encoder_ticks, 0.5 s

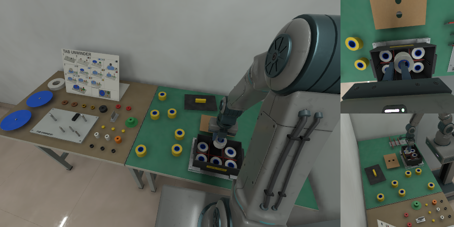R joints -2 18 -1 135 1 27 4, 410 8 944, 1 0 -100, -6 -100 0, 19. Torso joints 563. Base. Camera -1 163 1570, 64 11 -76, 17 -99 0
2025,2258,2038,3579,2060,2350,2090,19,563,0,0,2048

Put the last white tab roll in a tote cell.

2031,2361,2042,3587,2064,2239,2084,18,563,0,0,2048
